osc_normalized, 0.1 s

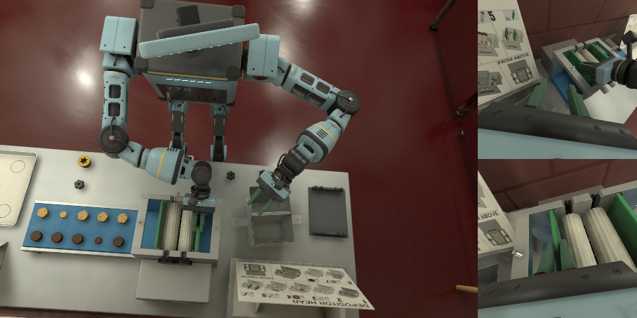R 598 70 227, 77 0 -64, 0 -100 0, 12. L 536 264 328, 62 -54 -57, -66 -75 0, 40. Base. Camera 887 139 1506, -41 4 -91, -6 100 7

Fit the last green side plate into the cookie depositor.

[0.000, 0.000, 0.000, 0.000, 0.000, 0.000, 0.43, 0.000, 0.000, 0.000, 0.000, 0.000, 0.000, 0.27, 0.000, 0.000, 0.000]
